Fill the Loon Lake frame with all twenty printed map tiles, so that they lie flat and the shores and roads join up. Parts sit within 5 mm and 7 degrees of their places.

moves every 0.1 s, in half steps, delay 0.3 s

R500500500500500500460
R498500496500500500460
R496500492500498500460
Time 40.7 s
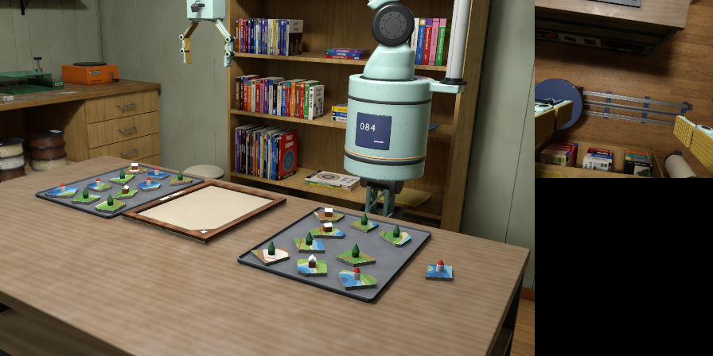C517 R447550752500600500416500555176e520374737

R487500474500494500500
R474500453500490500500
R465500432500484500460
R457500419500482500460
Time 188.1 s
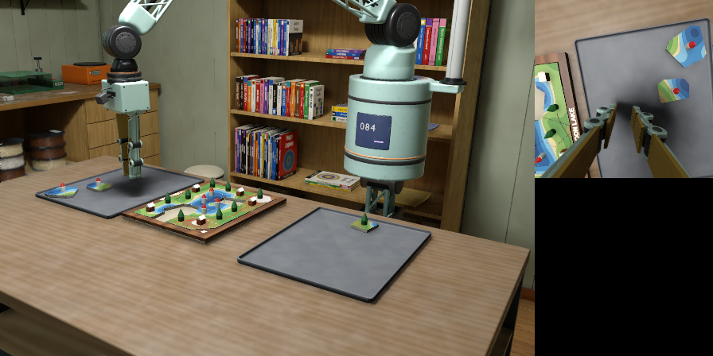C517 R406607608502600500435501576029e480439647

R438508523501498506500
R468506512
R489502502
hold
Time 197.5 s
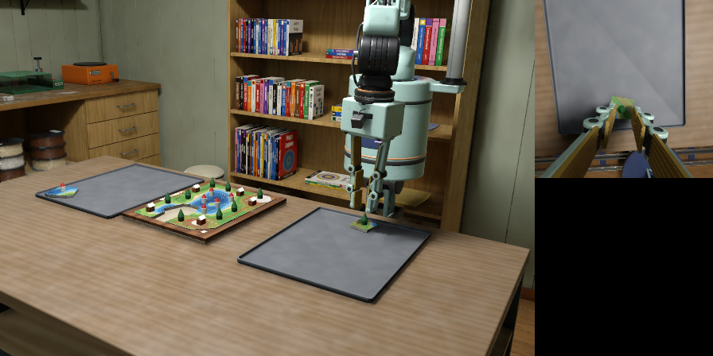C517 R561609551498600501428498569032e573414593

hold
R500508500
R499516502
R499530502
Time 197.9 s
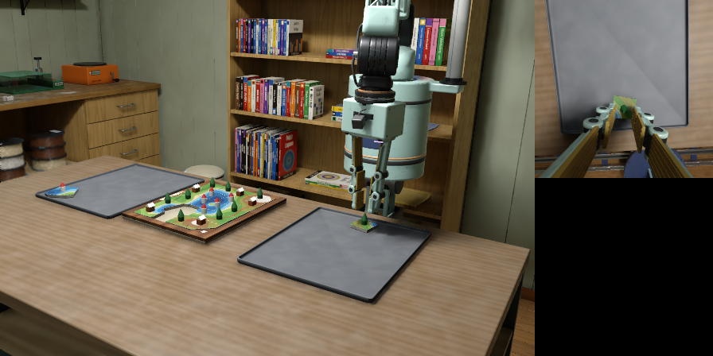C517 R562609551500600500428499569032e574414593

R500538500
R502534501
R500522500
R500508500
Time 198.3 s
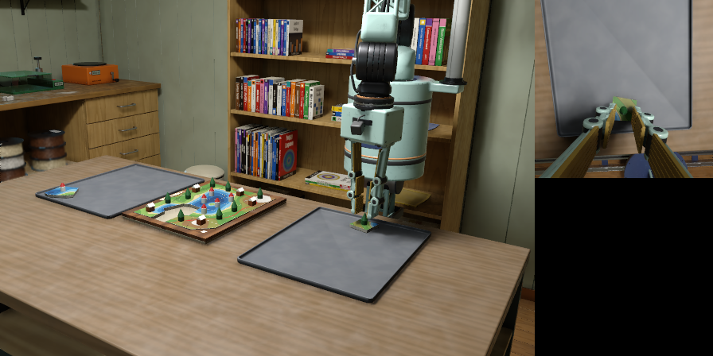C517 R562613551500600500428500569032e573417591

hold
hold
R500498500500500500468
R500500500
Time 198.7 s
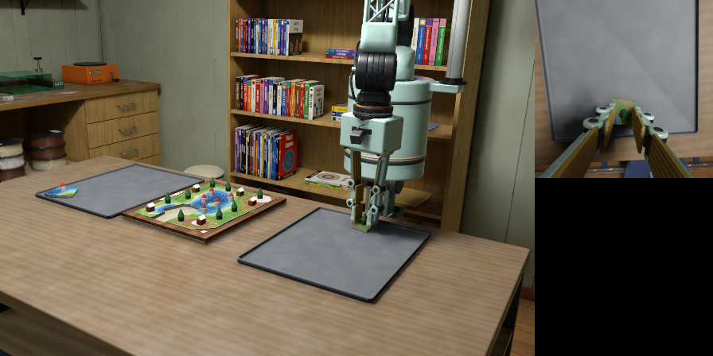C517 R562617551500600500428500569032e572421588

hold
hold
hold
hold
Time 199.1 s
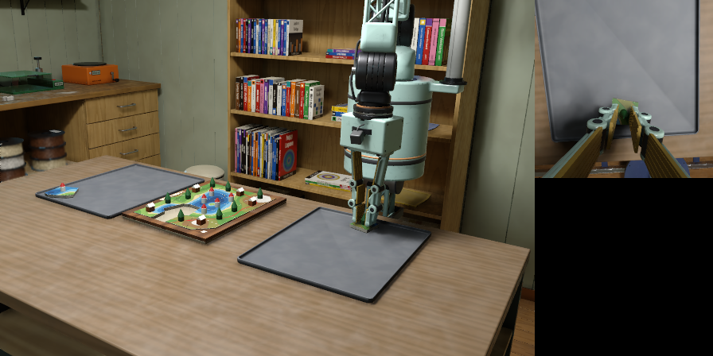C517 R562617551500600500428500569017e572421588

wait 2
R493486500500498500500
R480472501500492500500
R452454503500480500500
R423448502500468500500
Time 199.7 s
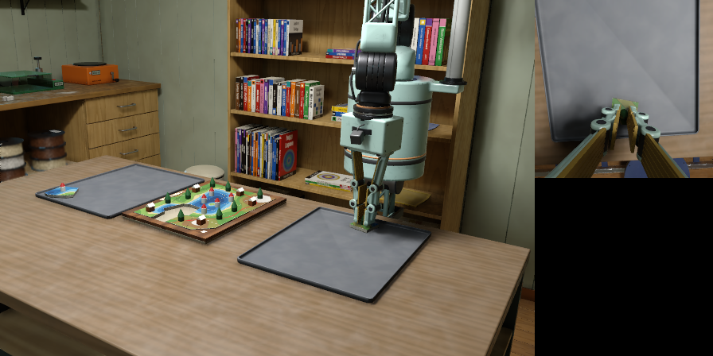C517 R562617551500600500428500569014e572421588

R396452506501458498500
R383464504501454498500
R376482504500450500500
R376496504501450503500
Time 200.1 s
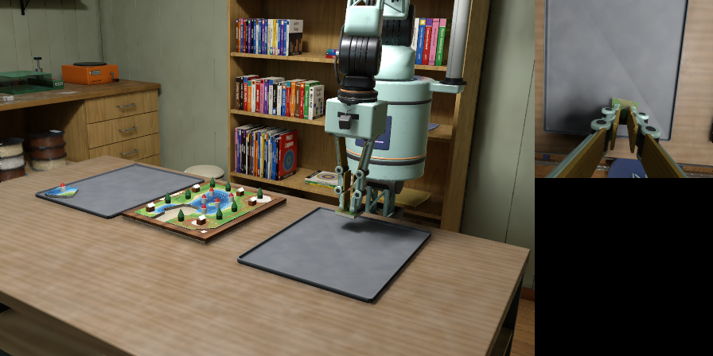C517 R550608552500600500417500555014e567415594

R376502507499450504500
R376502507499450504500
R375500505499448504500
R377502505499448504500
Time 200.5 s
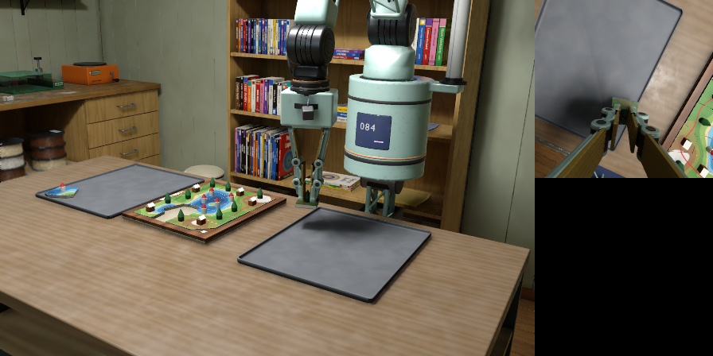C517 R524604553502600501402502522014e549415602

R377504505499448504500
R376502507498450503500
R375502505498450503500
R375502505498450503500
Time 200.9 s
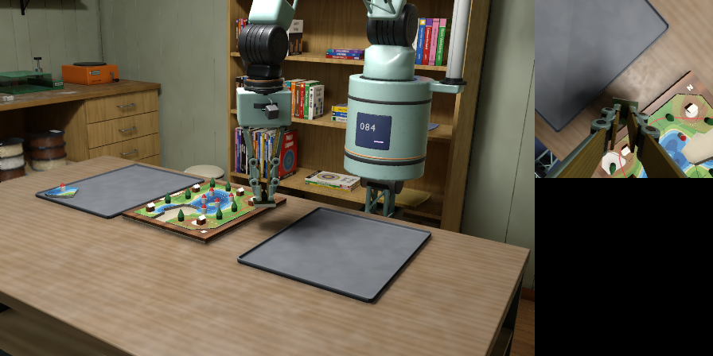C517 R498604554502600501401502484014e534420606

R376500504498450506500
R377502505498448506500
R381502503499450504500
R387504505498454503500
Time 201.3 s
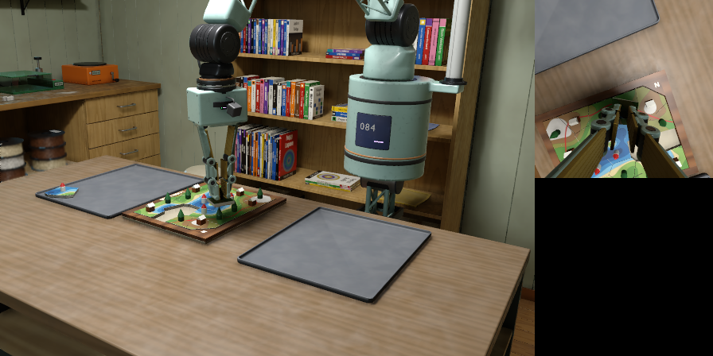C517 R471604555503600501414503449014e519427612

R410510503498464503500
R437520503497474505500
R467530499498486506500
R491536499
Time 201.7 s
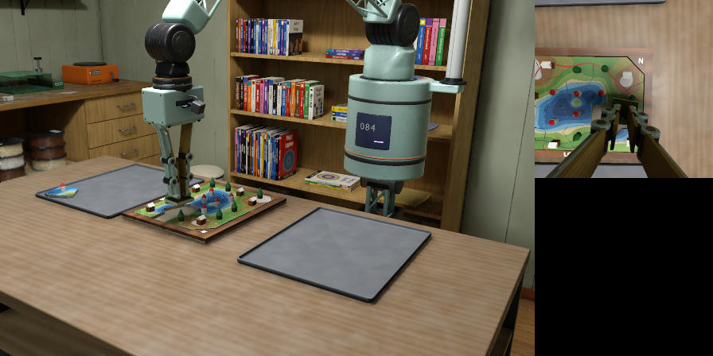C517 R447604557503600501437502423014e506437616

R502534497
R504524498
R503514499
R500504500
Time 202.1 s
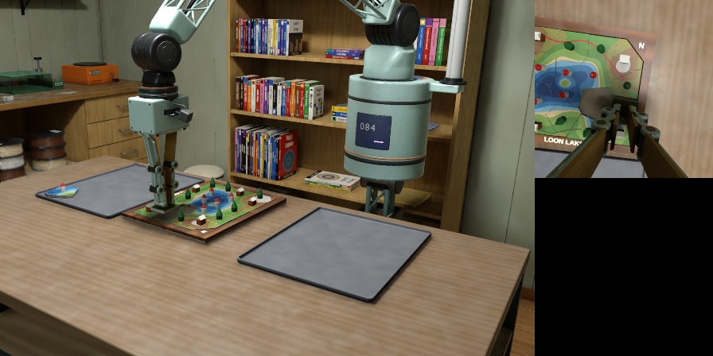C517 R441610557501600500444500417014e501444616

hold
hold
R500502500
R500506500
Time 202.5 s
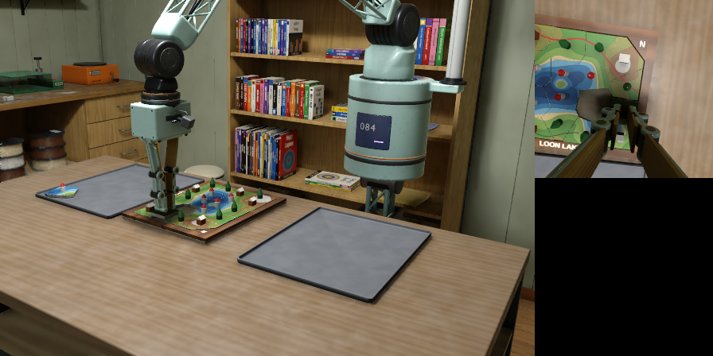C517 R441613556500600500444500417014e501445615

R500510500
R501512498
R501512498
R500512500
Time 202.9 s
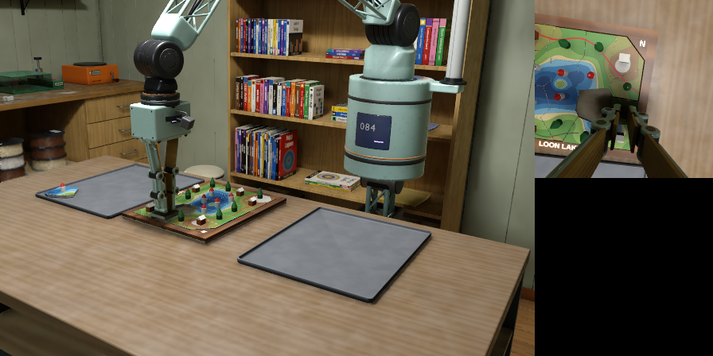C517 R441614557500600500444500417014e501446615

hold
hold
hold
R500502500500498500515
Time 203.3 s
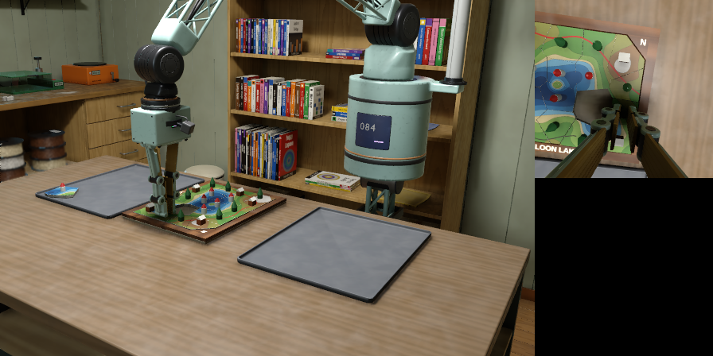C517 R441616556500600500444500417014e500448615

hold
hold
hold
hold
hold
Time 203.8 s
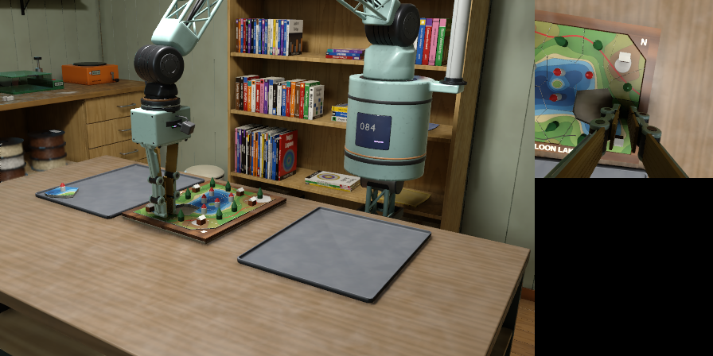C517 R441616556500600500444500417023e500448615

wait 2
R500486500
R496474502
R480460511
R461460524
R434470539
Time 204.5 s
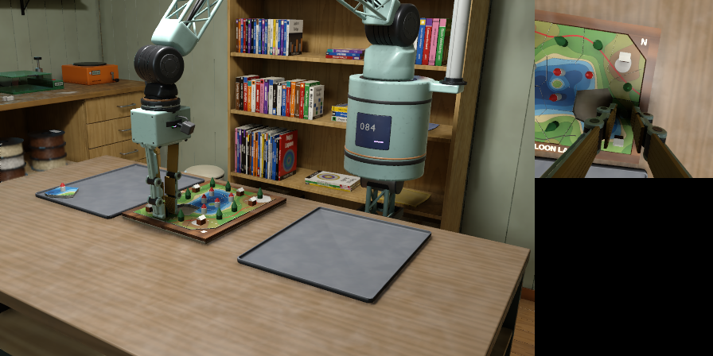C517 R441616556500600500444500417029e500447615

R412484553
R398496559
R398500563
R396500562
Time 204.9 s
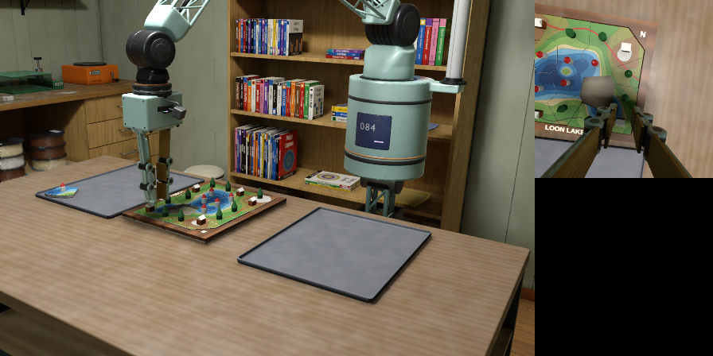C517 R433608561500600500444500417029e498444620

R393502562
R395502564
R396502562501498503500
R396502562
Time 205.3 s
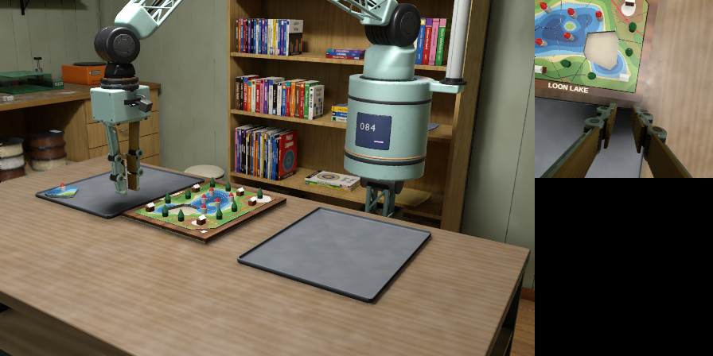C517 R412607574501600500444501417029e486450630

R395502561
R396504562
R396504562
R405508556
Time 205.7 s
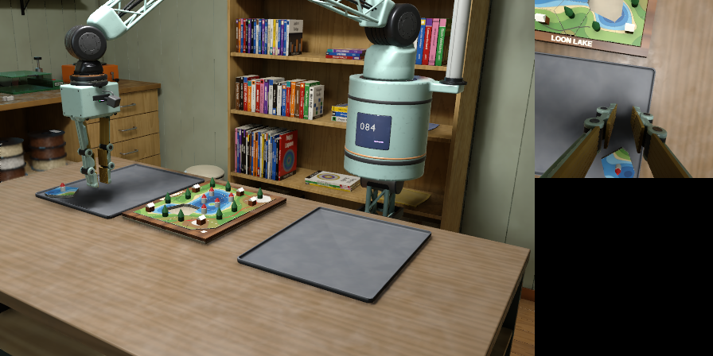C517 R390607587502600500445501416029e475461639

R422510546
R448510530
R471508514
hold
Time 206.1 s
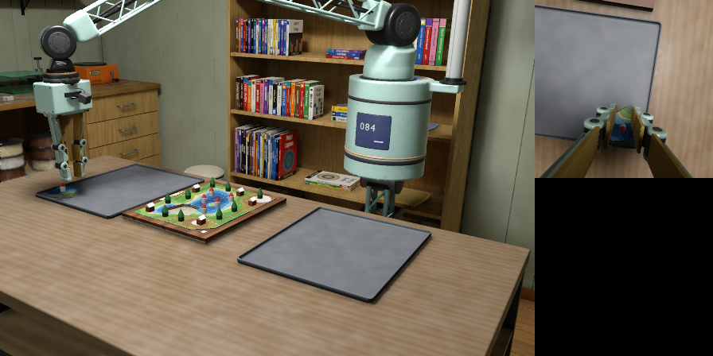C517 R369608600502600500445501416030e465478649

hold
hold
R498500499
hold
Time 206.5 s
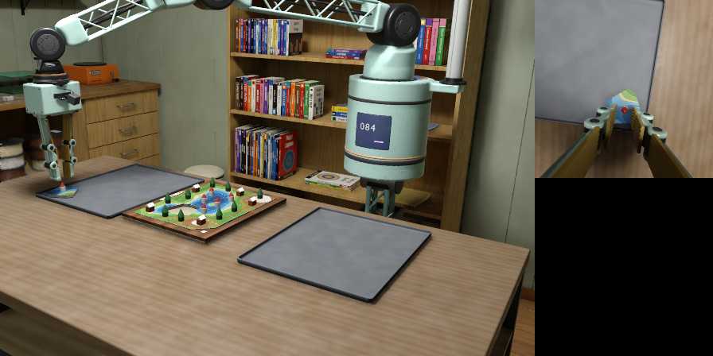C517 R361609605501600500445501416029e461486652

hold
R500506500
R498514499
R498530499
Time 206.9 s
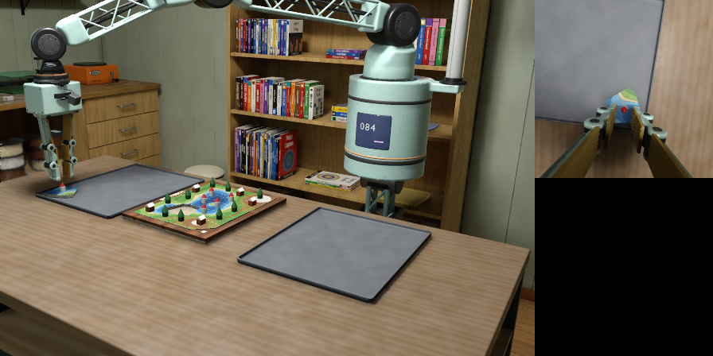C517 R361609604500600500445500416030e462486652

R498540499
R500536500
R500524500
hold
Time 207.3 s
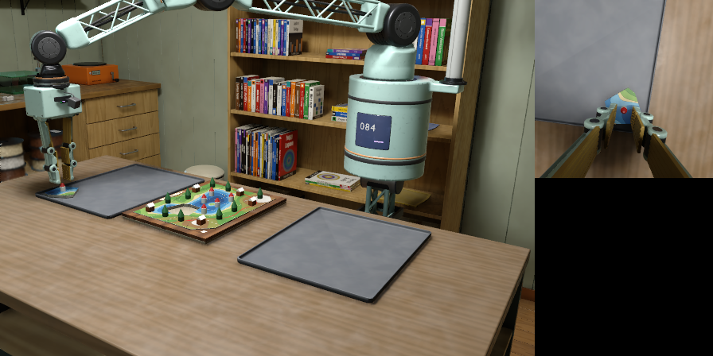C517 R361612604501600500445500416030e461488651

hold
hold
R502500501500500500471
hold
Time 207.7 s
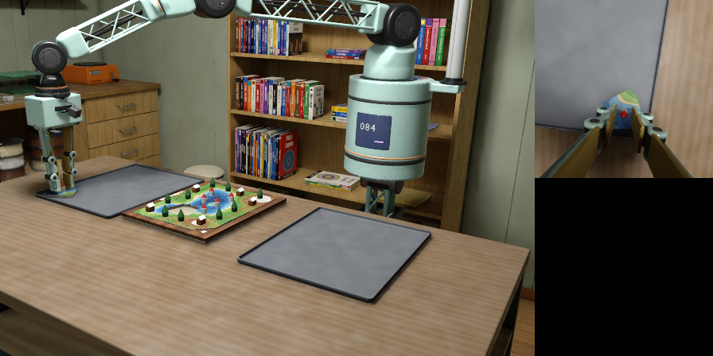C517 R361617604500600500445500416029e461492651

hold
hold
hold
hold
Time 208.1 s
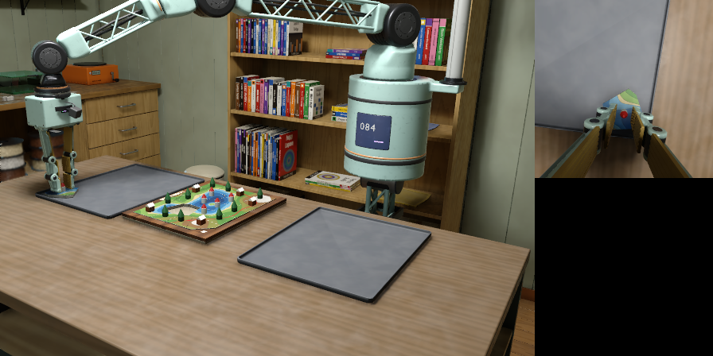C517 R361617604500600500445500416027e461492651

hold
hold
R507486497
R517472493500502500500
R541452482500506500500
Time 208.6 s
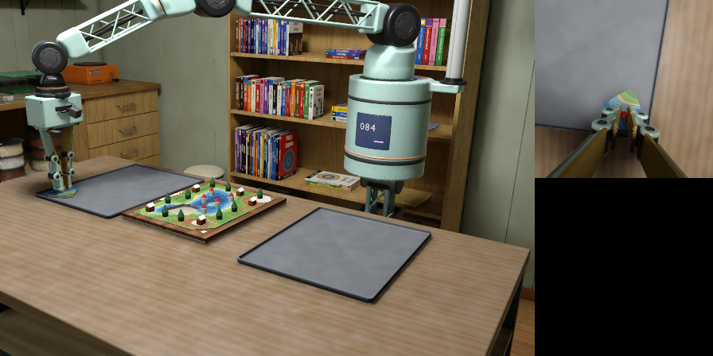C517 R361617604500600500445500416012e461492651

R568446472500510500500
R591448463503512499500
R605460458501514498500
R608480456502516497500
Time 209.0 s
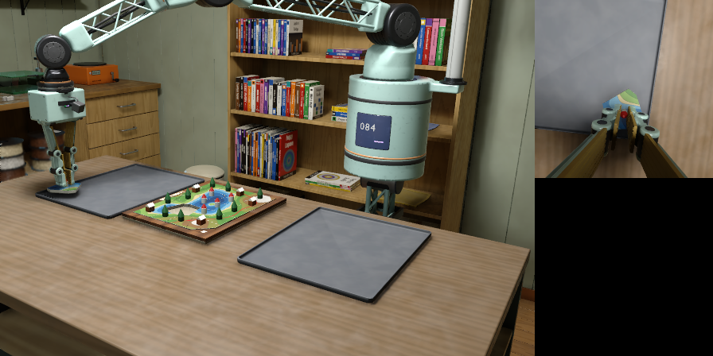C517 R365613603500600499443499418012e463482650

R608492456502516494500
R606500456502516494500
R607502458501516496500
R608500456501516496500
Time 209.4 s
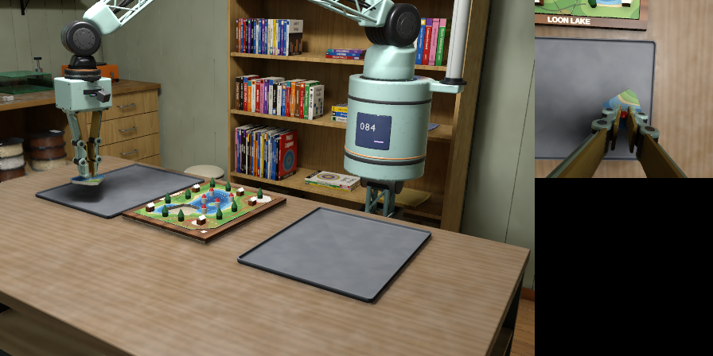C517 R386604594498600499435498424012e474456644

R608498456501516496500
R607500455501516496500
R608500456501516496500
R607500458501516496500
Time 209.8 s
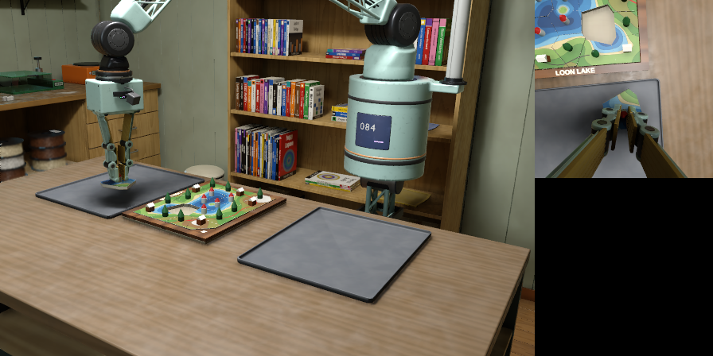C517 R408604585498600500427498432012e485444636

R605502458501514496500
R595508461499514497500
R580518465499512497500
R552530478501508496500
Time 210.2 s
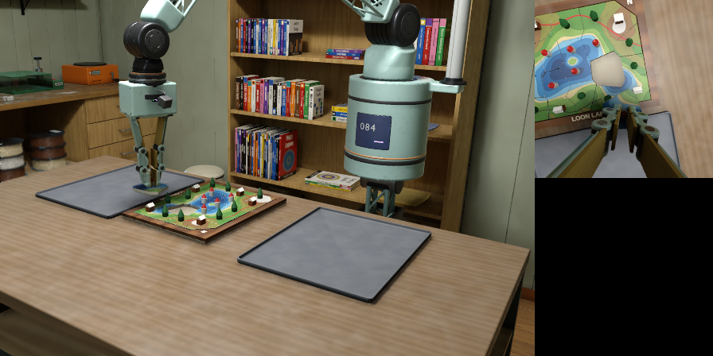C517 R431604576499600500419499442012e496435628

R528536488
R509534497
R501522498
R498512499
